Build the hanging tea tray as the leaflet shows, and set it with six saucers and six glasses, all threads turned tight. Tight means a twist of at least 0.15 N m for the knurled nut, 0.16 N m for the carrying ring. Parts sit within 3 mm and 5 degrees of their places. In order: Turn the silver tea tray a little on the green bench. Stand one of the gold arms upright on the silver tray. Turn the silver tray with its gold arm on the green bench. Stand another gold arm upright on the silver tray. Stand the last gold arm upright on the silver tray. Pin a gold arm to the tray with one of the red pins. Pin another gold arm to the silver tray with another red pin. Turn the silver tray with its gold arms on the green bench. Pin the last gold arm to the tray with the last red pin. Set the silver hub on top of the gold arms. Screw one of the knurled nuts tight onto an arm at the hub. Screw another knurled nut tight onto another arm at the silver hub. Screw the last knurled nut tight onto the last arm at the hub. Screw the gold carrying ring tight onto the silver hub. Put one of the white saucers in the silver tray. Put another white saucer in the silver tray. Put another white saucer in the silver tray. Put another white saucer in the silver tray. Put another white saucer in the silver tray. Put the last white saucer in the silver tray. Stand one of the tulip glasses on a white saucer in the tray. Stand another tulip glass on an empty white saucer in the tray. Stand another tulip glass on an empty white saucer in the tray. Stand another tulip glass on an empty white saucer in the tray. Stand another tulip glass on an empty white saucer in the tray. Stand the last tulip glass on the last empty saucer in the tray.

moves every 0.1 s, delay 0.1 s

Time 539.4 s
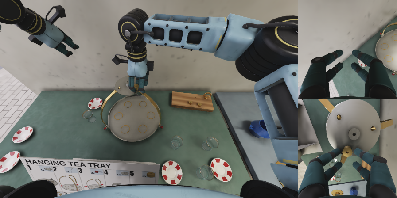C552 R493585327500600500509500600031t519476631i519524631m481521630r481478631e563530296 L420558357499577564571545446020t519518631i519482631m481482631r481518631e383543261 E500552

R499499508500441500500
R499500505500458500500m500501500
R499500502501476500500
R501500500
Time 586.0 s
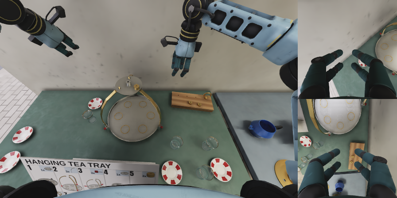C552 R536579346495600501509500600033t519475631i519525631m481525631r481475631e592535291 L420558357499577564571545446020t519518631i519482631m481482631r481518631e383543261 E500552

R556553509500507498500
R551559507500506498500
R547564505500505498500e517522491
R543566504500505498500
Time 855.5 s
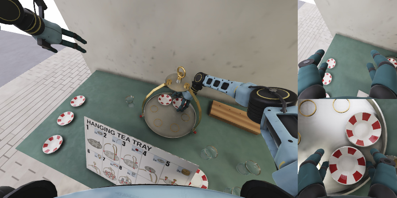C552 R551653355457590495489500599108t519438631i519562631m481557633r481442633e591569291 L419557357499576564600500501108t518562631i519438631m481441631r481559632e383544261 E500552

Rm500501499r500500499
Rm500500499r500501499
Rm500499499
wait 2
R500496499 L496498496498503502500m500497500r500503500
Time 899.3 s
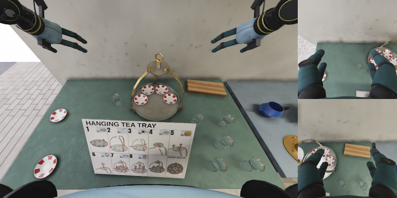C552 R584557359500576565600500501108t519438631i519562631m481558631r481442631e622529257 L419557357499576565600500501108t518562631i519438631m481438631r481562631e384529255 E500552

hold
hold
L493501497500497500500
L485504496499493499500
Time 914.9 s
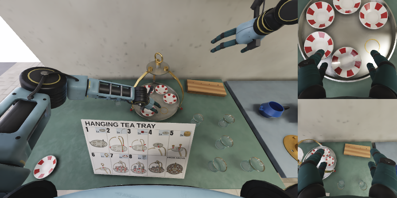C552 R584557359499576565600500501108t519438631i519562631m481562631r481438631e621529257 L503644343519590538588501453108t518562631i519438631m481441631r481559631e430558297 E500552

R499499499 L500475476
L500476474e492482498
L500475474
L499474474499500500500
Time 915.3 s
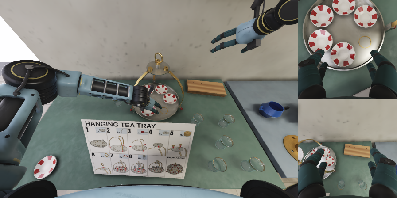C552 R584557359499576565600500501108t519438631i519562631m481562631r481438631e621529257 L503636336520590538588501453108t518562631i519438631m481441631r481559631e426552297 E500552

L497469477
L493462481
L488452487500499500500
L483443493
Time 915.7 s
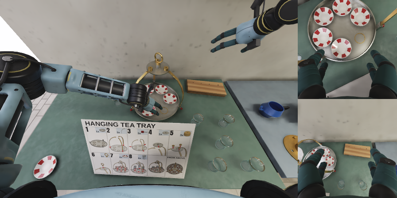C552 R584557359499576565600500501108t519438631i519562631m481562631r481438631e621529257 L502625329520590538588500453108t518562631i519438631m481441631r481559631e423546295 E500552

L477435498501498500500
L473430502501497500500e470466478
L470428505501496500500
L466429507501496500500
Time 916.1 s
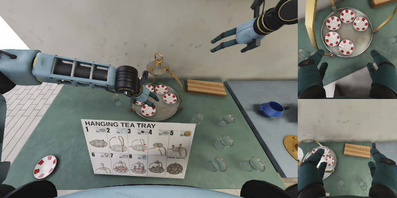C552 R584557359499576565600500501108t519438631i519562631m481562631r481438631e621529257 L496607328519590540589501455108t518562631i519438631m481441631r481559631e414536290 E500552

L462430509502495499500
L459432511503494499500
L455435513503493499500
L452438514503493499500e474489471
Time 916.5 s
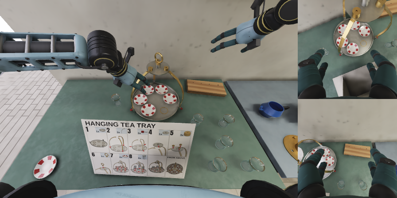C552 R584557359499576565600500501108t519438631i519562631m481562631r481438631e621529257 L483582332518588543592501461108t518562631i519438631m481441631r481559631e403528281 E500552

L448442516504492499500
L444447518504491500500
L440453521505489499500
L437459523506488499500
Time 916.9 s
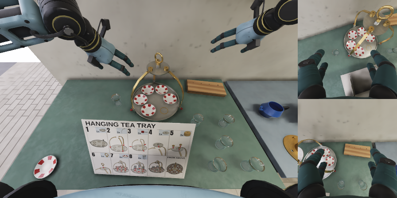C552 R584557359499576565600500501108t519438631i519562631m481562631r481438631e621529257 L467564337515586548595501469108t518562631i519438631m481441631r481559631e395526271 E500552

L434468525506488499500
L431475527507487499500
L429486528507486499500e484511481
L429495529507486499500e486512483
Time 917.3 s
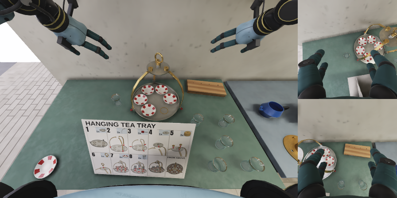C552 R584557359499576565600500501108t519438631i519562631m481562631r481438631e621529257 L446554346510583556598501482108t518562631i519438631m481441631r481559631e388529264 E500552

L435504527507486499500e488513486
L443510524506488499500e490513489
L457513519505490499500
L470512513504493499500
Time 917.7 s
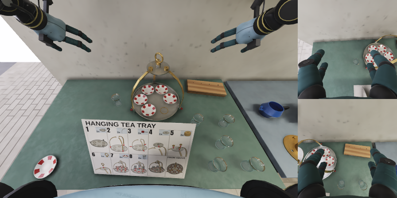C552 R584557359499576565600500501108t519438631i519562631m481562631r481438631e621529257 L425555355503578562600500496108t518562631i519438631m481441631r481559631e384533259 E500552

L483508507
hold
L497501500
hold
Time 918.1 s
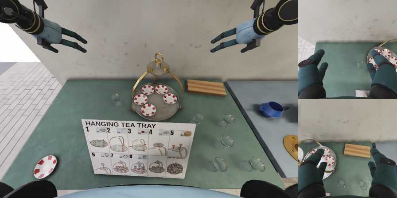C552 R584557359499576565600500501108t519438631i519562631m481562631r481438631e621529257 L420557357501577564600499500108t518562631i519438631m481441631r481559631e383535257 E500552

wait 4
L501499499
hold
hold
hold
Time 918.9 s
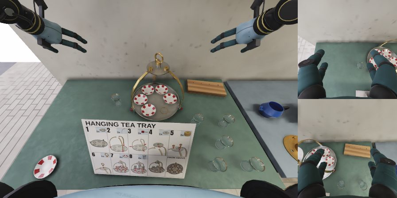C552 R584557359499576565600500501108t519438631i519562631m481562631r481438631e621529257 L419557357500577564600499500108t518562631i519438631m481441631r481559631e383535257 E500552

hold
B498505500
B495514500
B491524500
B488533500
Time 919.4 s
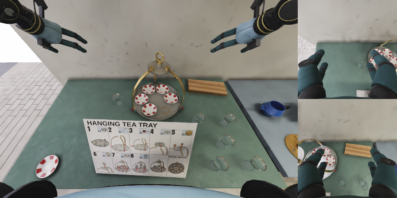C552 R584558359499576565600501501108t519438631i519562631m481562631r481438631e621529257 L419557357500577564600500500108t518562631i519438631m481441631r481559631e382535257 E500552

L495500497 B484541500
B481549500
B479555501
B478560501
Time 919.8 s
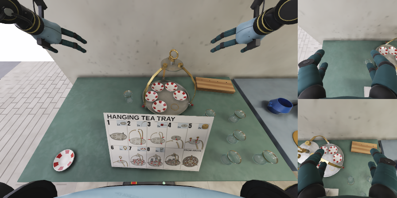C552 R584557359499576565600500501108t519438631i519562631m481562631r481438631e621529257 L419557357500577564600499500108t518562631i519438631m481441631r481559631e382535257 E500552

B476563500
B475565500
B476565500
B476564501
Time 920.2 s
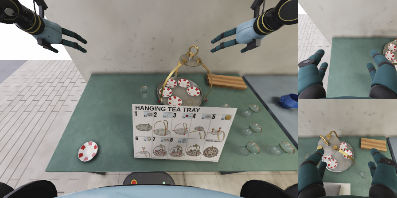C552 R584557359499576565600500501108t519438631i519562631m481562631r481438631e625529258 L420557357500577564600499500108t518562631i519438631m481441631r481559631e386535259 E500552

B477560500
B479556500
B482550500
B484543501
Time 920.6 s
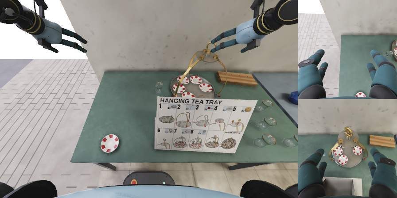C552 R584557359500576565600500501108t519438631i519562631m481562631r481438631e624529258 L420557358501577564600499500108t518562631i519438631m481441631r481559631e386535259 E500552

B487534500
B490525500
B494516500
hold
